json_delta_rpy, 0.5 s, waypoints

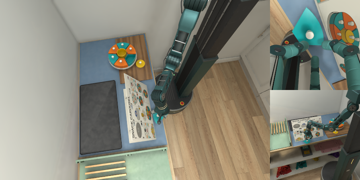R 305 392 72, 12 -8 -99, 57 -81 14, 31, tips 0 -23 152, 21 12 153, -21 12 152. Base. Camera 440 620 1117, 0 -37 -93, -99 15 -6

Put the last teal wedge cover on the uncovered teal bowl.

{"arm": {"position": {"x": -2.6, "y": 20.3, "z": -16.6}, "rotation": {"roll": -0.1, "pitch": 0.7, "yaw": 5.2}, "thumb": {"thumb_x": 0.0, "thumb_y": 0.4, "thumb_z": 0.0}, "index": {"index_x": 0.0, "index_y": 0.3, "index_z": 0.0}, "middle": {"middle_x": -0.1, "middle_y": 0.2, "middle_z": 0.3}}}
